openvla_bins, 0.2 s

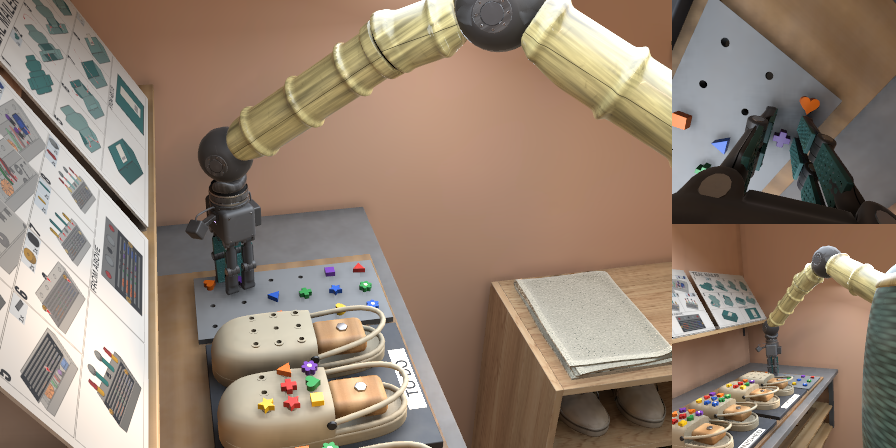R -173 88 1436, 0 85 52, -51 -45 73, 29. Camera 870, 0 -85 -52

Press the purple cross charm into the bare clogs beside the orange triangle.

128 128 128 128 128 128 34
